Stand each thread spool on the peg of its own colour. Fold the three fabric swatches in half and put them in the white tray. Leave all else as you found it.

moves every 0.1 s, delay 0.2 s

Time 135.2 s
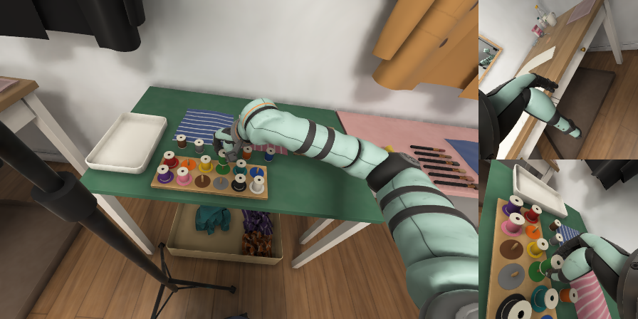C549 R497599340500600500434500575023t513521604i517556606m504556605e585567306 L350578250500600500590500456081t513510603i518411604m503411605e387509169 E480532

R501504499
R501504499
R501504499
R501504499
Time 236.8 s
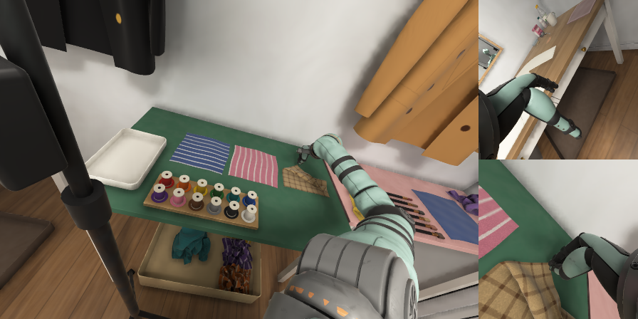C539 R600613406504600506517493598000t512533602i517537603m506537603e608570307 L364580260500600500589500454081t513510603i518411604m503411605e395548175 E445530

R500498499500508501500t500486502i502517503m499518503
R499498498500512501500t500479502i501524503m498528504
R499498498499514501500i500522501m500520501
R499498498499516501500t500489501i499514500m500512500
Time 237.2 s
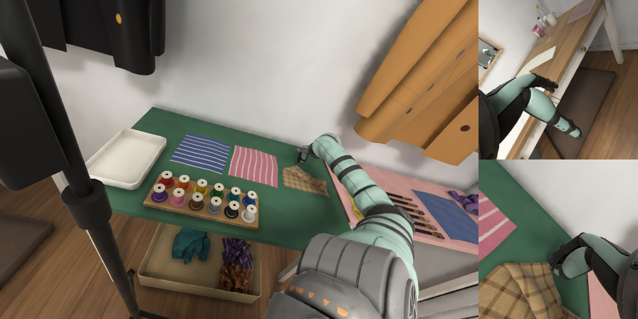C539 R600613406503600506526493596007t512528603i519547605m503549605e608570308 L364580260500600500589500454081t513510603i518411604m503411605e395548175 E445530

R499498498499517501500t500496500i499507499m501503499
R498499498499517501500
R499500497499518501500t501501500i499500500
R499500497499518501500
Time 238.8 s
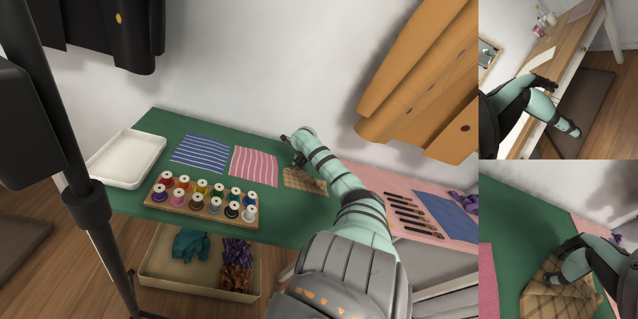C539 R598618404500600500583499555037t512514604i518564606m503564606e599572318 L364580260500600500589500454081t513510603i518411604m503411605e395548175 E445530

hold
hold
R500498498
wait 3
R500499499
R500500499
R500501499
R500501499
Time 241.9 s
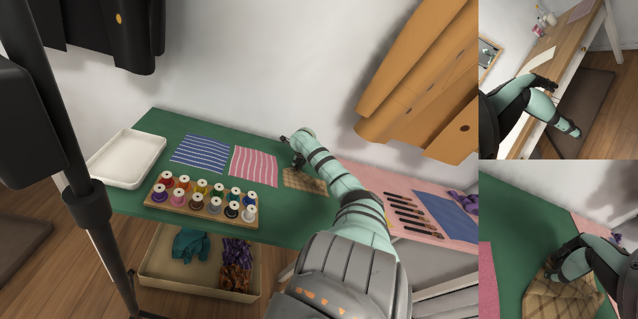C539 R598619405501600501584499555015t512518605i518550606m503541605e599573318 L364581260500600500589500454081t513510603i518411604m503411605e395548175 E445530

R499501498t503528491i499481492m501494496
Rt504531487i498477489m501491494
R500500499t503523490
R500501499t503523490i499484492m501492496
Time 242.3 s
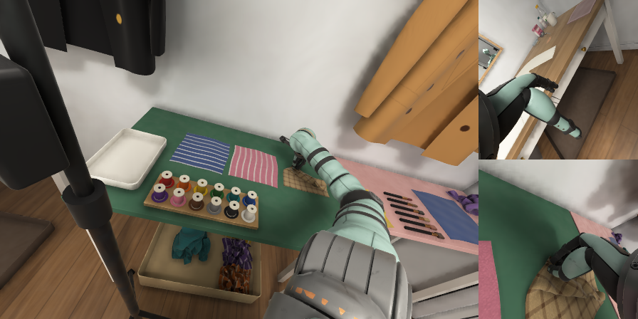C539 R598619405500600501584499555000t513529603i517542604m503539604e599573318 L364581260500600500589500454081t513510603i518411604m503411605e395548175 E445530

Ri498484492m500491495
Rt503524489i498483492
Rt503525489i498482492m501490496
Rm501490495
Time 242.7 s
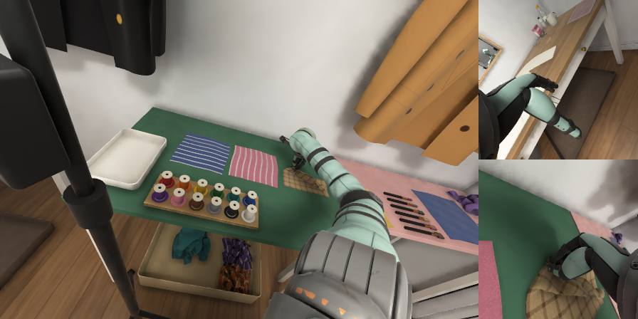C539 R598619405500600501584499555000t513529603i518541604m504538604e599573319 L364581260500600500589500454081t513510603i518411604m503411605e395548175 E445530

R501502498t504526488i498482491
Rt504527487i498482490
Rt504528487
R501502499
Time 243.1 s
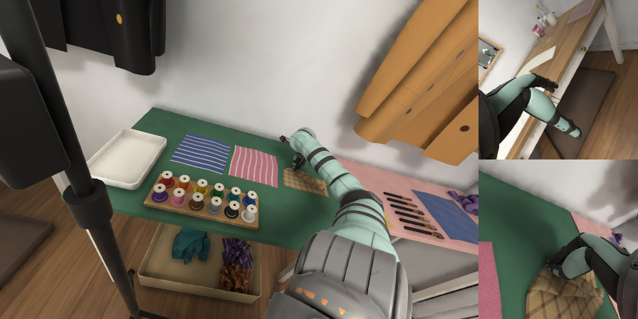C539 R598619405500600501584499555000t512529603i518539604m503536604e599573319 L364581260500600500589500454081t513510603i518411604m503411605e395548175 E445530

hold
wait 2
R500497498501500499500
R500494497502500499500
R500491496503500498500
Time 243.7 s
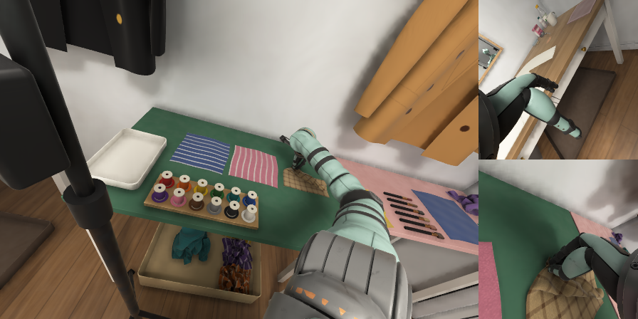C539 R598619405501600501584499555000t512529604i518539604m503537604e599573318 L365581260500600500589500454081t513510603i518411604m503411605e395548175 E445530

R498487495504500497500
R497486494504500497500
R496486492504500497500
R494486490504500497500
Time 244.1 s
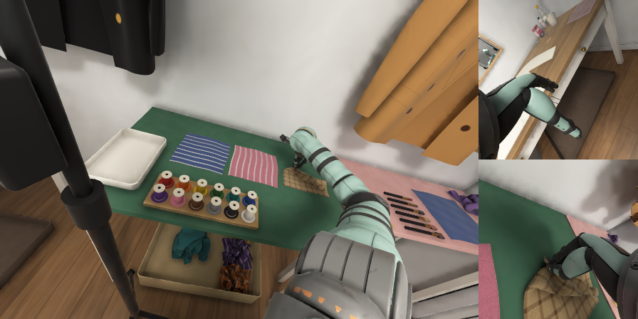C539 R597615403504600507584493554000t512530603i518539604m503537605e601572316 L364580260500600500589500454081t513510603i518411604m503411605e395548175 E445530

R493486489505500497500
R493487487505500497500
R491488485505500497500
R490491483505500497500
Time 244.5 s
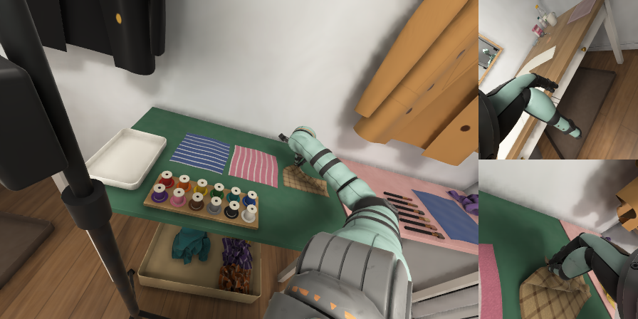C539 R595610399508599513583486554000t512530603i518539604m503537605e604572313 L364580260500600500589500454081t513510603i518411604m503411605e395548175 E445530

R490493482505500497500
R490495482505500496500
R490497484505500496500
R494499490e502500497
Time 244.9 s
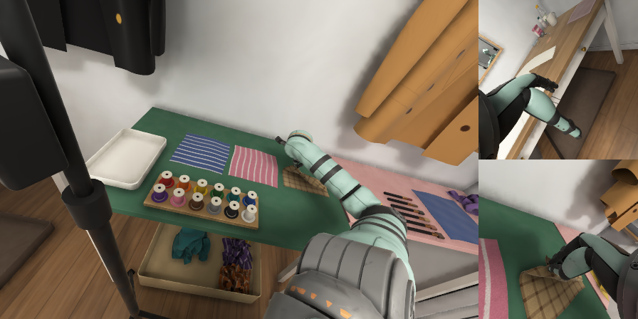C539 R591606393513597521582477552000t512530603i518539604m503537605e607573308 L364580260500600500589500454081t513510603i518411604m503411605e395548175 E445530

R498499496501500500500
R500498499
hold
hold
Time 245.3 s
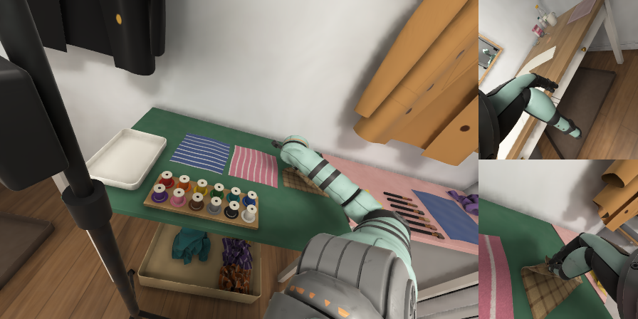C539 R589607390516596525581473551000t512530603i518539604m503537605e608574306 L364581260500600500589500454081t513510603i518411604m503411605e395548175 E445530

R496500493502500498500
R492503486504500497500
R492505485505500497500
R493507488505500497500
R495508490505500497500
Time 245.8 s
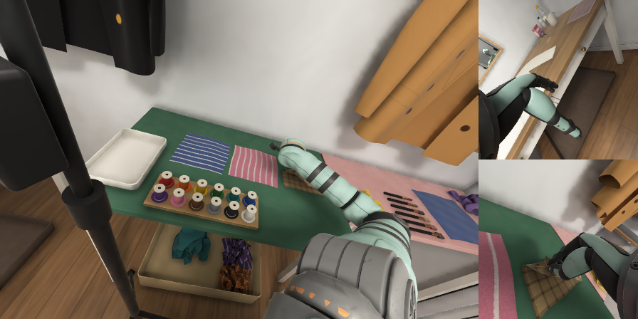C539 R586608386519594529581469550000t512530603i518539604m503537605e608576304 L364581260500600500589500454081t513510603i518411604m503411605e395548175 E445530

R496509492505500497500
R497508494504500497500
R498508495503500498500
R499508496503500498500
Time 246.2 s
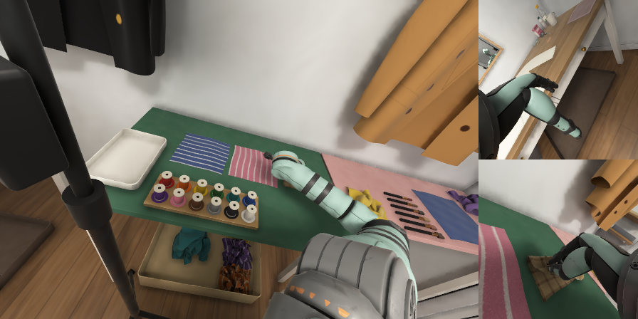C539 R584612383523591536579461548000t512530603i518539604m503537605e608579302 L364581260500600500589500454081t513510603i518411604m503411605e395548175 E445530

R499506498503500498500
R500503499
hold
hold
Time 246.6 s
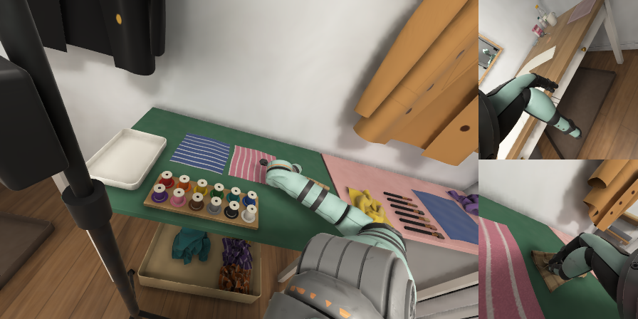C539 R583616382526588539577457546000t512531603i518539604m503537605e608581301 L364581260500600500589500454081t513510603i518411604m503411605e395548175 E445530

hold
R499498494e497510496
R498498490e496515492
R497499489e496515491
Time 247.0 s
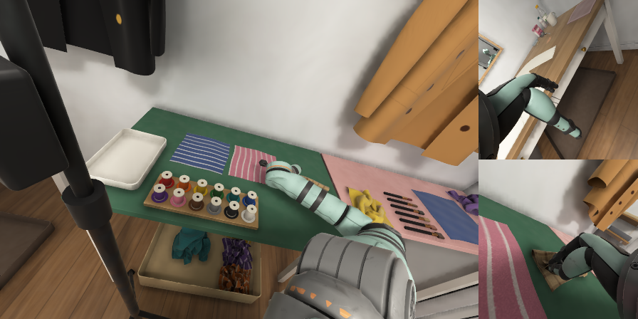C539 R583616381526588539578457546000t512531603i518539604m503537605e607582300 L364581260500600500589500454081t513510603i518411604m503411605e395548175 E445530

R497499489e496513492
hold
R500498497
hold
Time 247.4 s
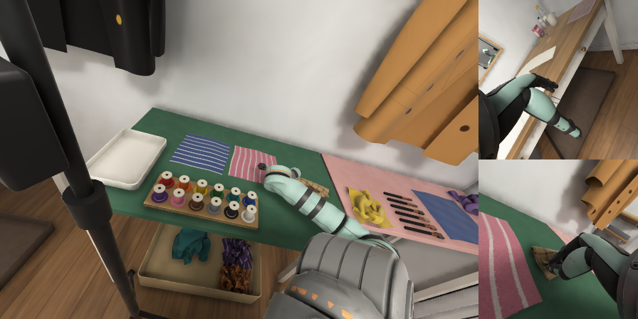C539 R582616378526588539578457546000t512531603i518539604m503537605e607587297 L364581260500600500589500454081t513510603i518411604m503411605e395548175 E445530

hold
Rt504526489
Rt503517494i499492496m501500498
Rt501499500i500510501m500515502
Rt501485501i500521502m500523501
Rt500481501i500524501m500525501
Ri499519500m501515499
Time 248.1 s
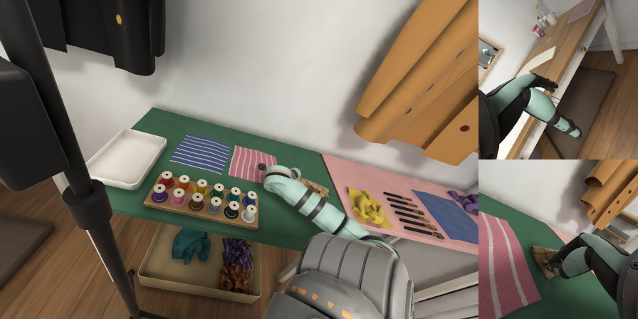C539 R582616377526588539577457546000t512532603i518540604m503541605e607587296 L364581260500600500589500454081t513510603i518411604m503411605e395548175 E445530

Rt500492500i500509499
Rt500498500
hold
hold
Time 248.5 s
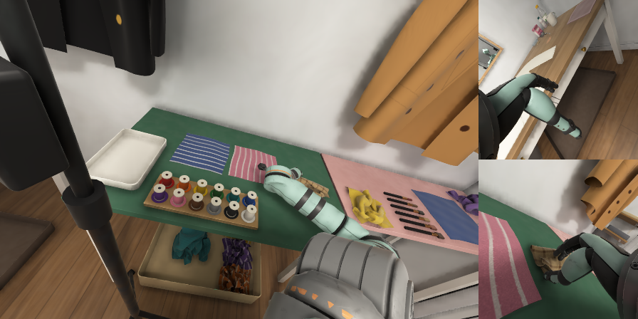C539 R582616377526588539577457546036t512515604i518563605m504563605e607587296 L364581260500600500589500454081t513510603i518411604m503411605e395548175 E445530

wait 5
R500499496498497501500
R499500493495493502500
R498500491493490502500
R498500489492489502500
